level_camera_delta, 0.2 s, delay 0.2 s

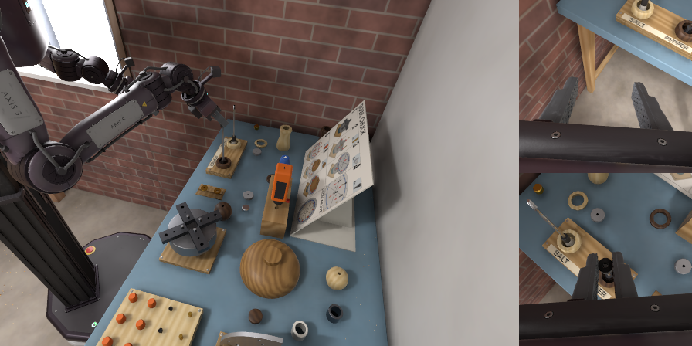R -83 476 757, 53 79 31, 51 0 -86, 15. L -341 522 893, 72 67 19, 25 0 -97, 60. Base. Camera 680, 5 67 74, 100 -8 0

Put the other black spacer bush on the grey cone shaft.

R499572500500500500494 L500500500 B500500500
